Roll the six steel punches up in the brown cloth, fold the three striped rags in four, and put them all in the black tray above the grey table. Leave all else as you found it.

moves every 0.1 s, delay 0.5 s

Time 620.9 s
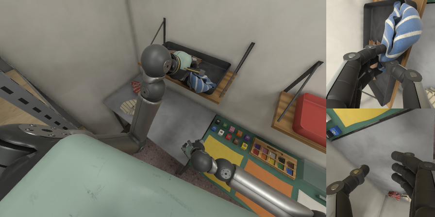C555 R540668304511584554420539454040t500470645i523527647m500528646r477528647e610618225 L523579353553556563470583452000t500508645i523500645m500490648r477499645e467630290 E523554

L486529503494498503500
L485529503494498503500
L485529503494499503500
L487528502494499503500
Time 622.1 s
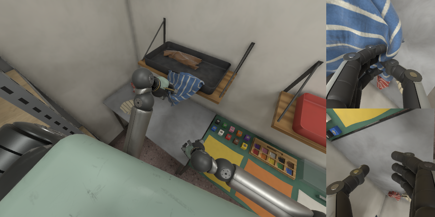C555 R540668304511584554420539454040t500470645i523527647m500528646r477528647e610618225 L503619357541578547464561430000t500508645i523501645m500490648r477499645e461637269 E523554

hold
L500499499
hold
hold
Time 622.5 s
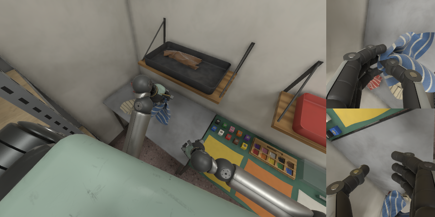C555 R540668304511584554420539454040t500470645i523527647m500528646r477528647e610618225 L499631358536583542463554425000t500508645i523501645m500490648r477499645e460637264 E523554

hold
hold
hold
hold
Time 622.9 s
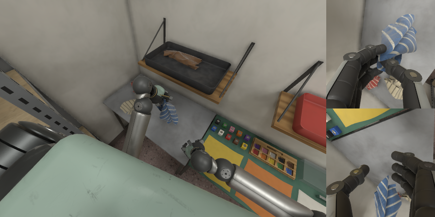C555 R540668304511584554420539454040t500470645i523527647m500528646r477528647e610618225 L498632358536583542463554424000t500508645i523501645m500490648r477499645e460638264 E523554

hold
hold
hold
hold
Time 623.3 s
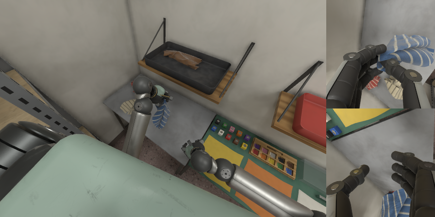C555 R540668304511584554420539454040t500470645i523527647m500528646r477528647e610618225 L498632358536583542463554424000t500508645i523501645m500490648r477499645e460638264 E523554

hold
hold
hold
hold
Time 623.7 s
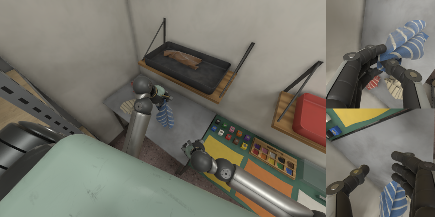C555 R540668304511584554420539454040t500470645i523527647m500528646r477528647e610618225 L498632358536583542463554424000t500508645i523501645m500490648r477499645e460638264 E523554

hold
hold
hold
hold
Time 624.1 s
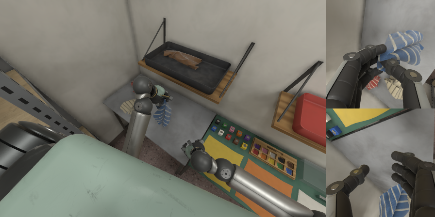C555 R540668304511584554420539454040t500470645i523527647m500528646r477528647e610618225 L498632358536583542463554424000t500508645i523501645m500490648r477499645e460638264 E523554

hold
hold
hold
hold
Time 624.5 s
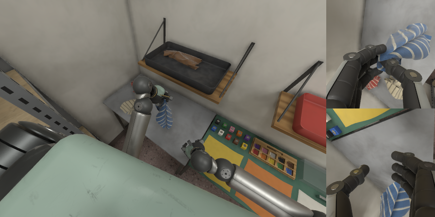C555 R540668304511584554420539454040t500470645i523527647m500528646r477528647e610618225 L498632358536583542463554424000t500508645i523501645m500490648r477499645e460638264 E523554

hold
hold
hold
hold
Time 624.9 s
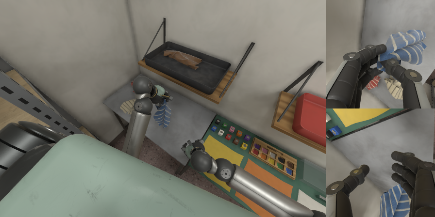C555 R540668304511584554420539454040t500470645i523527647m500528646r477528647e610618225 L498632358536583542463554424000t500508645i523501645m500490648r477499645e460638264 E523554

hold
hold
hold
hold
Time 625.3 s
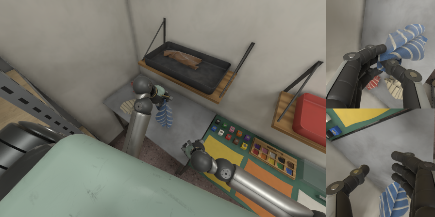C555 R540668304511584554420539454040t500470645i523527647m500528646r477528647e610618225 L498632358536583542463554424000t500508645i523501645m500490648r477499645e460638264 E523554

hold
hold
hold
hold
